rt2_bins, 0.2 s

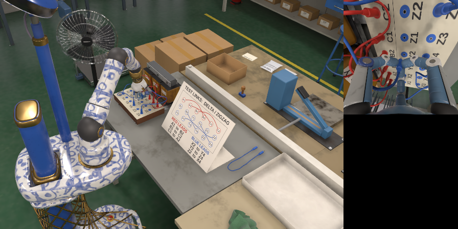R 392 472 89, 16 14 -98, -96 26 -12, 8, tips 0 -14 133, 9 5 131, -9 6 132. Base. Camera 55 -1132 1359, 24 72 -65, 95 -30 1

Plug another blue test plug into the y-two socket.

0 126 127 122 112 139 126 255 128 128 128 128 128 128 128 128 128 128 128 128
